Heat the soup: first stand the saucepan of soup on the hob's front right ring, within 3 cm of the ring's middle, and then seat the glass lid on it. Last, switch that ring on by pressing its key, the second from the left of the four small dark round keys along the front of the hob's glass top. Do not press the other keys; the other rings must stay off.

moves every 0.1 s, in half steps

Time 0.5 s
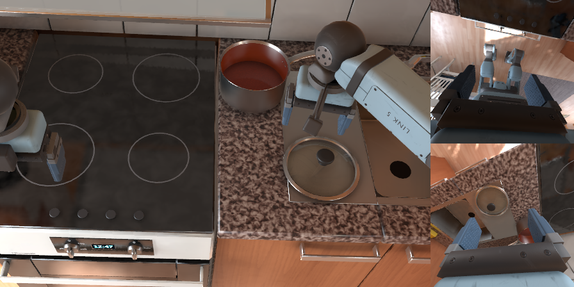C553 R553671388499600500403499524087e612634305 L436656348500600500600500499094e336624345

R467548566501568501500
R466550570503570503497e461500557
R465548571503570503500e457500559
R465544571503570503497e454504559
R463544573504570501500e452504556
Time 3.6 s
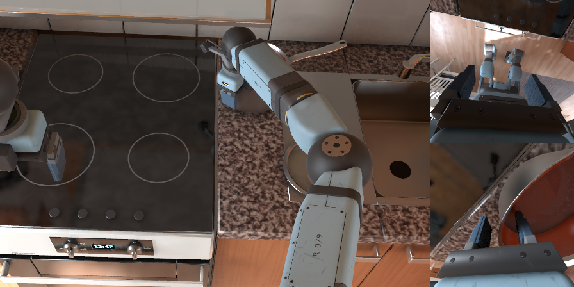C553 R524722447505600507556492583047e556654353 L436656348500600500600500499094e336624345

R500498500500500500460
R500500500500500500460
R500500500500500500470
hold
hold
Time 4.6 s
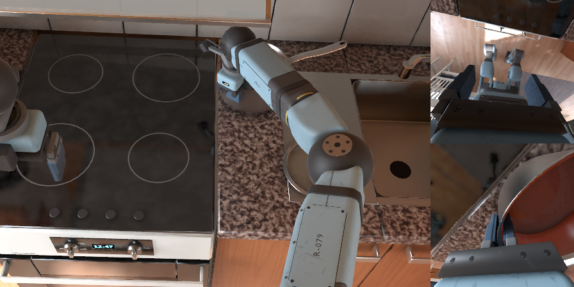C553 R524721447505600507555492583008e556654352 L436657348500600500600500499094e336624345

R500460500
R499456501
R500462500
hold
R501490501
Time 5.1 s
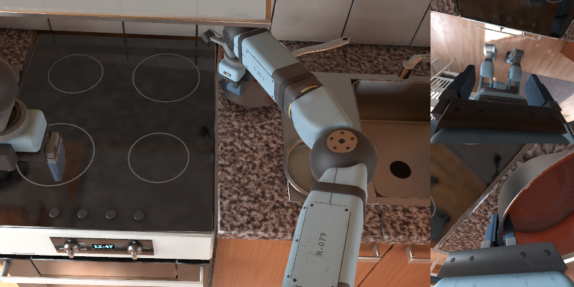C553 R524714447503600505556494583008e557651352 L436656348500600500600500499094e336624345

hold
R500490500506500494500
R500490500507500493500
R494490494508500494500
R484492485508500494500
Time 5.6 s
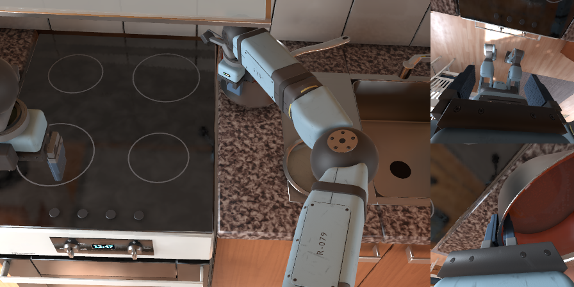C553 R523714447504600506556493583008e558650352 L436657348500600500600500499094e336624345

R470490471
R454490458
R444490446e518476493
R434492436e517472491
R429492432e513474493
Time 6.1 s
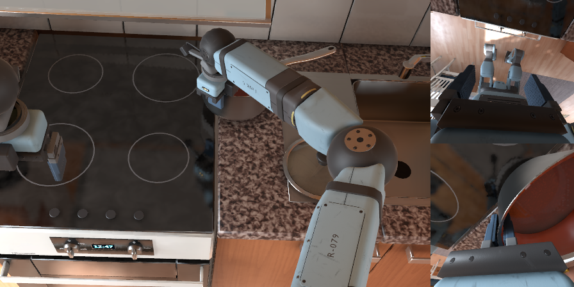C553 R512714436505600507556491582008e563646350 L436657348500600500600500499094e336624345

R428490431506498497500e507476496
R428492431e499478499
R427492429e494480500
R427492429e490480502
R428490431e485482505
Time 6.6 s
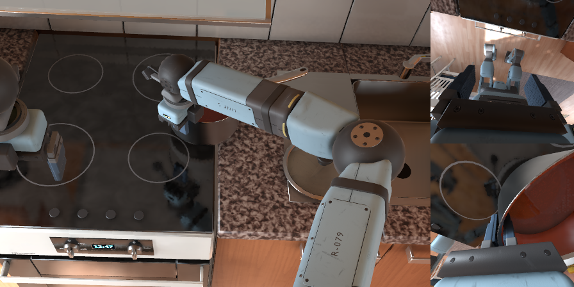C553 R493714416505600508556491582008e563641349 L436656348500600500600500499094e336624345

R428492431504498499500e482480505
R425494431e473480508
R428496433506500497500e469484509
R434498436e469486509
R448508450e468494511
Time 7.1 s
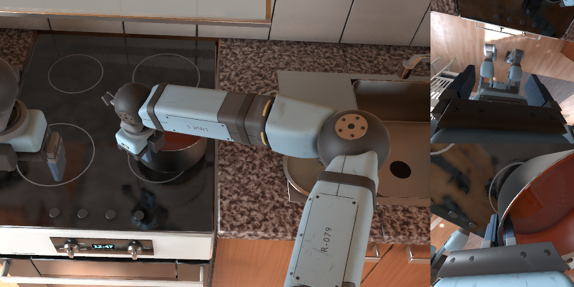C553 R472715396504600508557491582008e556639351 L436657348500600500600500499094e336624345

R470522471e475502509
R487526488e486508506
R497520497e490508504
R500508500e493496502
Re493494502
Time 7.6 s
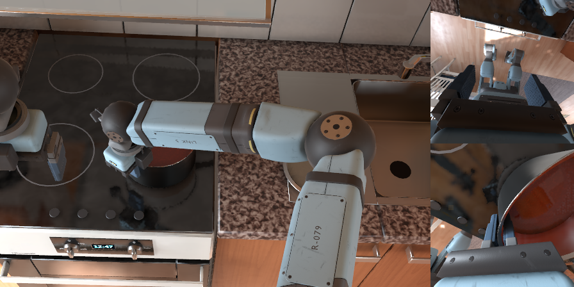C553 R467721392503600508556491582008e553641353 L436657348500600500600500499094e336624345

Re497494500
Re497492500
Re497492500
Re497494500
Re494490500
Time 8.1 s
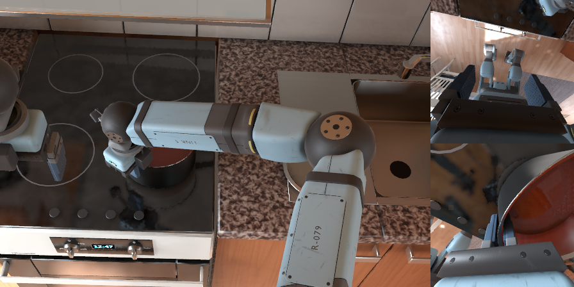C553 R467721392504600508556491582008e553642353 L436657348500600500600500499094e336624345

R501500499500500500540e494488500
R501500499500500500540e497492500
R500500500501500499540
R500500500501500499540
R501502499500500500520
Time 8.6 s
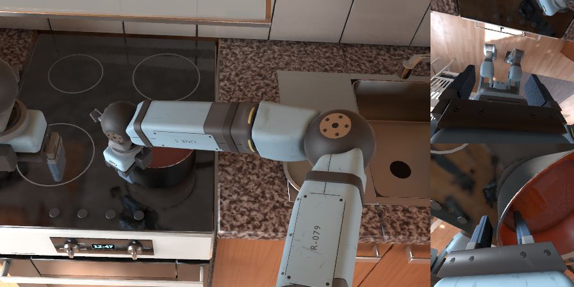C553 R467721392504600509556491582049e553641353 L436656348500600500600500499094e336624345

hold
R499490499
R499470499
R501444496500500500505
R507420493
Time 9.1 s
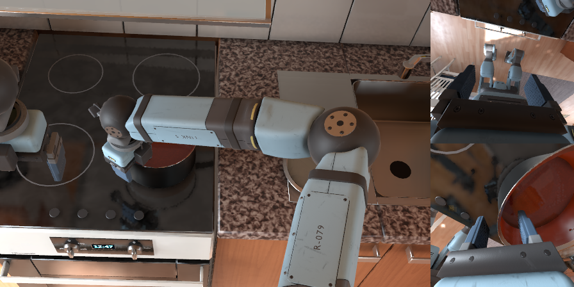C553 R467715391503600508556491582056e554637352 L435657348500600500600500499094e336624345

R531426497499500499500
R567456503
R592484508497500500504
R601500511497500503500e574498463
R602506509
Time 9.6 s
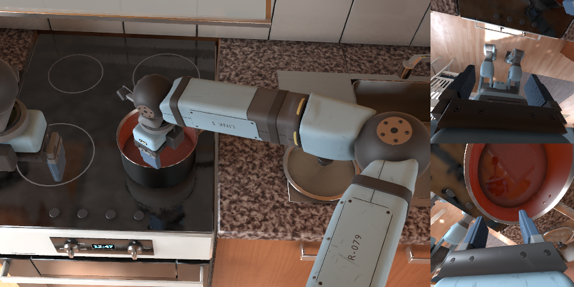C553 R486704392503600507556493583060e570632344 L436657348500600500600500499094e336624345

R601506511497500500500
R601506511497500500504
R601508511497500500500
R599508509497500500500
R599506509497500500500e553506457
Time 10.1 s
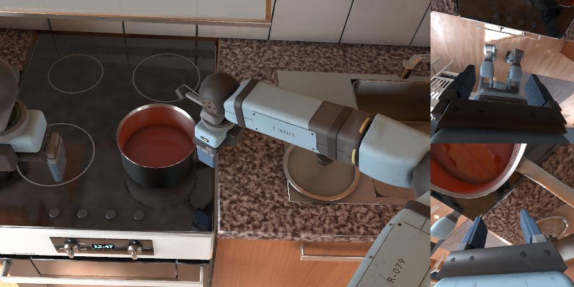C553 R514706395502600505556495583064e589636332 L436656348500600500600500499094e336624345

R601506511497500500504e547502457
R601506511
R601506511499502501500
R599504509
R599506509497500500504
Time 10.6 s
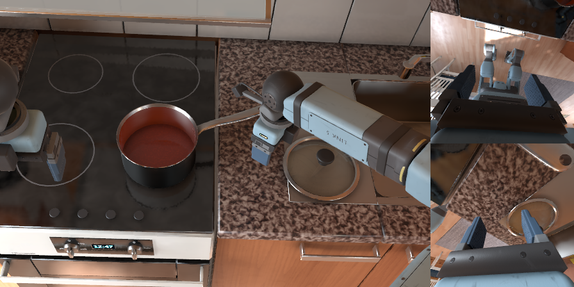C553 R539707398501600503557497582068e602639320 L436656348500600500600500499094e336624345

R599508509e528510468
R599506509497500500500e525506468
R598506511e522510471
R584506508499500501503e517506477
R561504506e511506486
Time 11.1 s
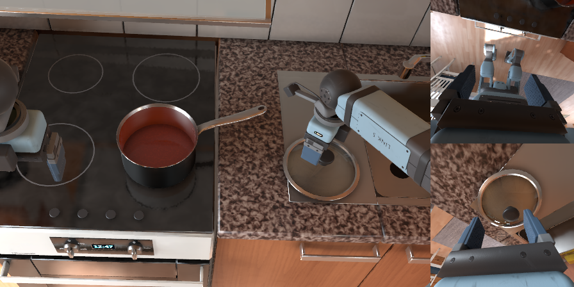C553 R569709401500600500556500583075e609641312 L436656348500600500600500499094e336624345

R535500504e507502490
R514500503e501502499
hold
hold
R499500499
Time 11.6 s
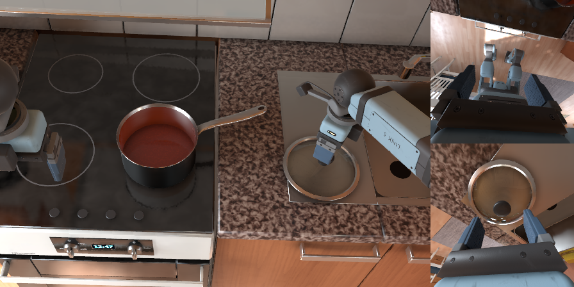C553 R573709402500600500556500583075e609642311 L436656348500600500600500499094e336624345

R500510500500500500496
R500526500
R500544503500500500491
R500558503
R500554503500500500497
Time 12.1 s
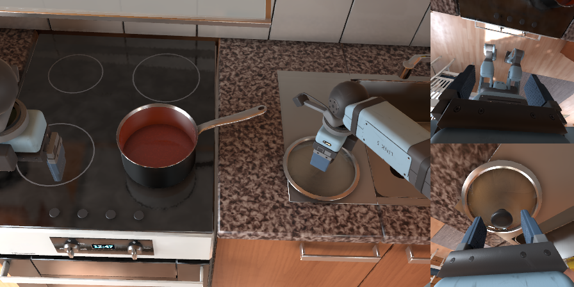C553 R573718402500600500556500583066e609645313 L436656348500600500600500499094e336624345

R501540501
R500522500
hold
hold
R500498500500500500460
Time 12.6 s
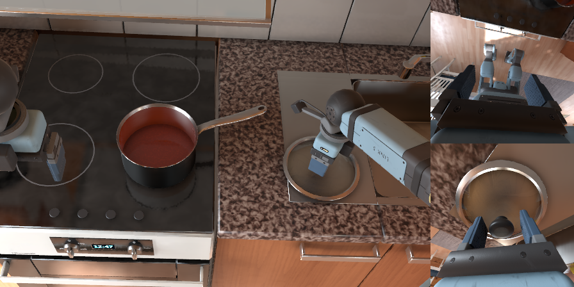C553 R573724403500600500556500583053e608647314 L435656348500600500600500499094e336624345

R500500500500500500460
R500500500500500500460
R500500500500500500490
R500496500500500500490
R500480500500500500490
R500460500
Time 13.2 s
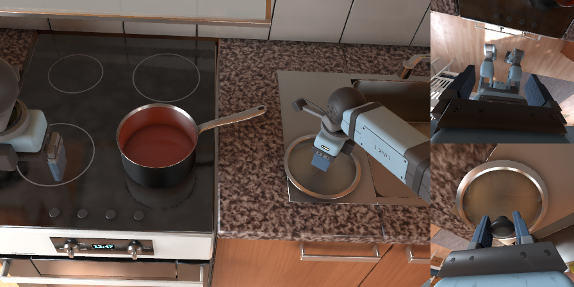C553 R574722403500600500556500583040e608647313 L436657348500600500600500499094e336624345

R500452500e500474497
R500454500e500478497
R499470501
R500490500
hold
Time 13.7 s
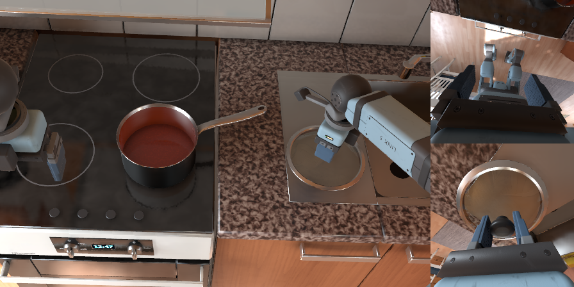C553 R573714403500600500556500583040e609643312 L436656348500600500600500499094e336624345

hold
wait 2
R482486502
R462472502
R439458503
R422448506
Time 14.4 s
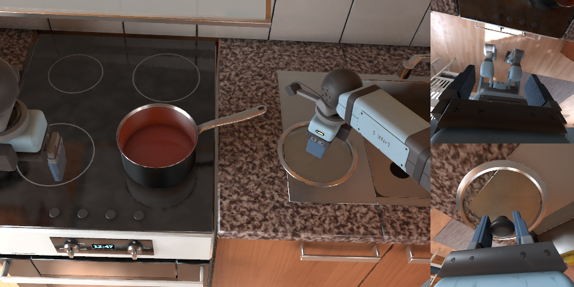C553 R566709403500600500556500583040e607641314 L436656348500600500600500499094e336624345

R414442506
R414442506e469468532
R412444504e465466533
R410446505e461472538
R408454506e458474538
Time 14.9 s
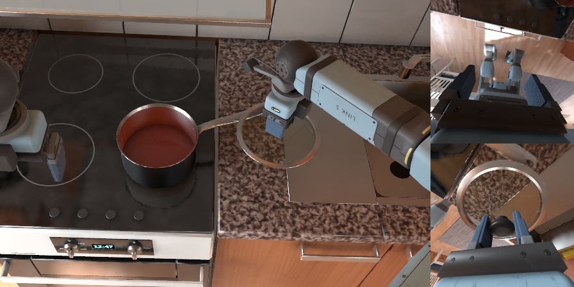C553 R541694404500600500556500583040e598633323 L436656348500600500600500499094e336624345

R405460506500500500500
R403470506
R400478506
R400488506
R400498506e434486545
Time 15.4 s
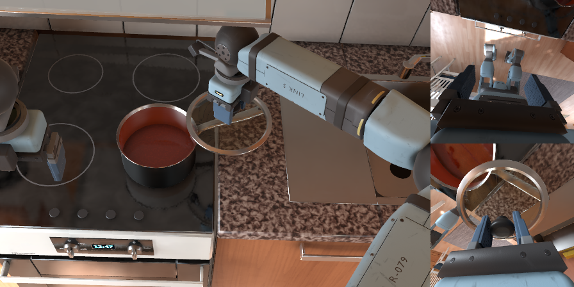C553 R514687406500600500556500583040e584629335 L436656348500600500600500499094e336624345

R397506506
R398512508
R400518506
R404520505
R427534504
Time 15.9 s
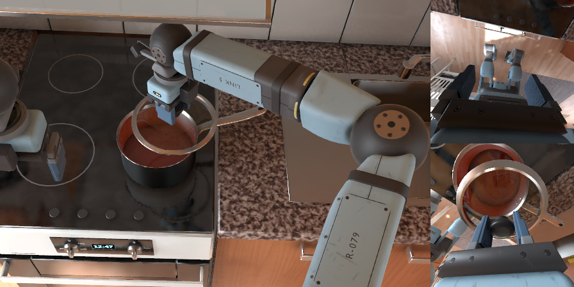C553 R488690407500600500556500583040e564629346 L436656348500600500600500499094e336624345

R452548504
R477544500
R496532499
R501522499e497506503
R501518499e499504501
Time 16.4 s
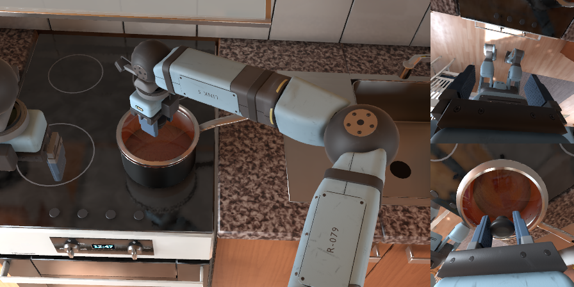C553 R479702408500600500556500583040e558634350 L436656348500600500600500499094e336624345

R500508500e499502501
hold
hold
hold
R501502499500500500526
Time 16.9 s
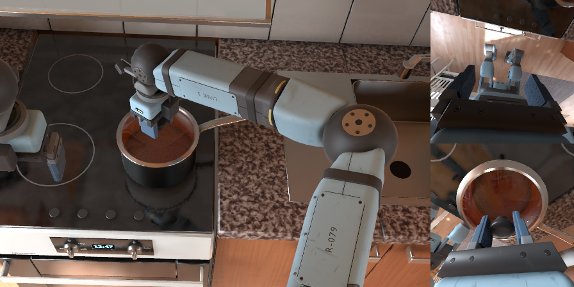C553 R479703408500600500556500583040e558634350 L435656348500600500600500499094e336624345

hold
hold
hold
R499496501
R499480501
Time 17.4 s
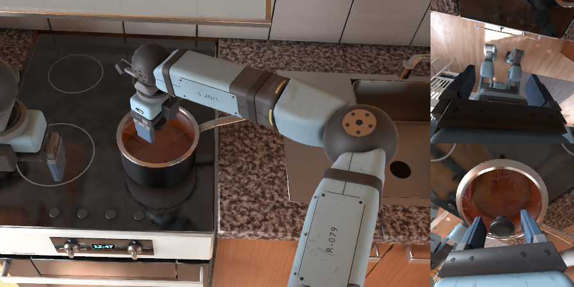C553 R479702408500600500556500583066e558634350 L436656348500600500600500499094e336624345

R497462497500500500493
R484446482
R464444465500500500482
R445472450
R435512440499500499488
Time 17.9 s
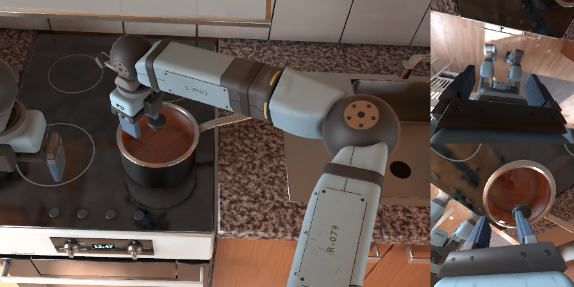C553 R470692399500600500556500583038e556628349 L435656348500600500600500499094e336624345

R435538440
R441550443500500500489e465510513
R444558446e465514513
R444562446499500501490e461520515
R444566449
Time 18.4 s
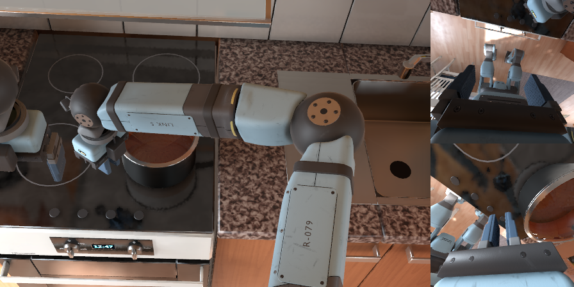C553 R454708383500600500556500583015e546632353 L435656348500600500600500499094e336624345

R447566452500500500492
R450566451
R452560454500500500495
R463548464
R476532476
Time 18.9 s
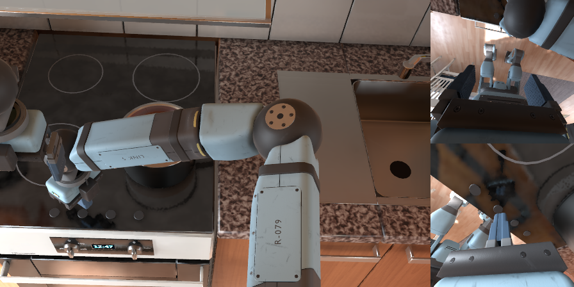C553 R441724371501600500556500583000e534640356 L435656348500600500600500499094e336624345

R488516489
hold
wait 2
R500500500
R500510500
R499528501
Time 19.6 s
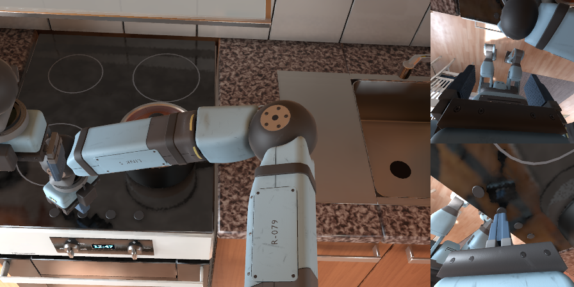C553 R441726370500600500556500583000e532641357 L435656348500600500600500499094e336624345

R497536503
R499532501
R500526500
R500522500
R500516500
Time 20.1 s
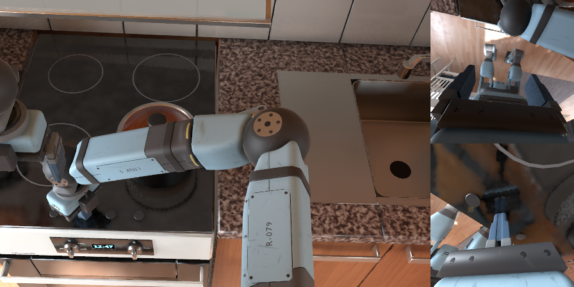C553 R440733370500600500556500583000e530646357 L436656348500600500600500499094e336624345

hold
hold
R500492500
R501466499499500501514
R514436486e524454492
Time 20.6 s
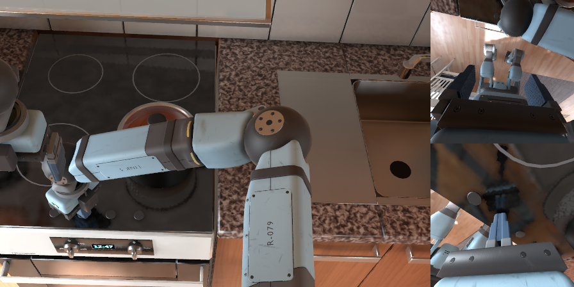C553 R440731370500600500556500583000e532644357 L435657348500600500600500499094e336624345

R531422471500500500540
R551440450500500500533
R568466435500500500540
R576480429500500500532
R574482432500500500526
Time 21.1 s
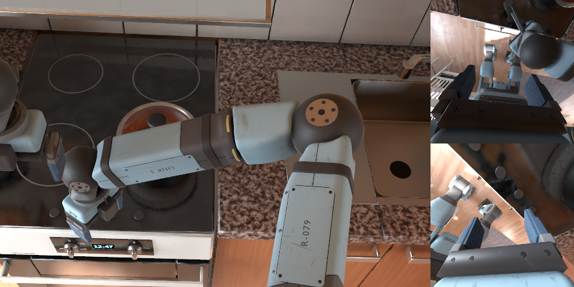C553 R455716356500600500556500583079e548632352 L436656348500600500600500499094e336624345

R558486445
R539490462
R518496481
R506500494499500499500
hold
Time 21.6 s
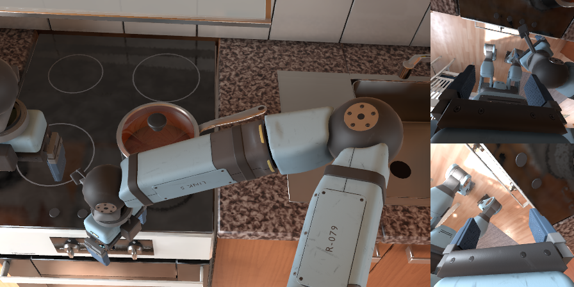C553 R465714347500600500556500583094e558629349 L436656348500600500600500499094e336624345

hold
hold
hold
hold
hold
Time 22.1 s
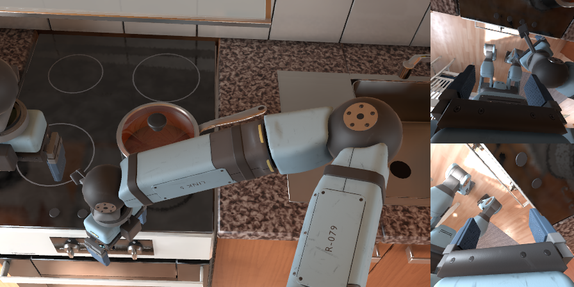C553 R465714347500600500556500583094e558630349 L436656348500600500600500499094e336624345

hold
hold
hold
hold
hold
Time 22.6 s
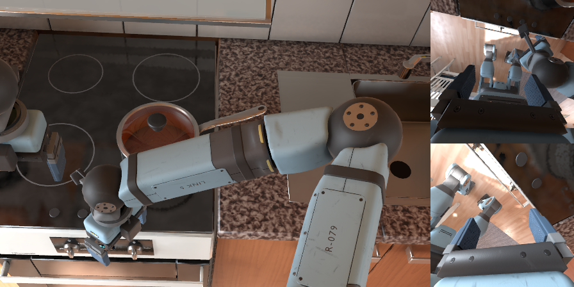C553 R465714347500600500556500583094e558630349 L436656348500600500600500499094e336624345

done
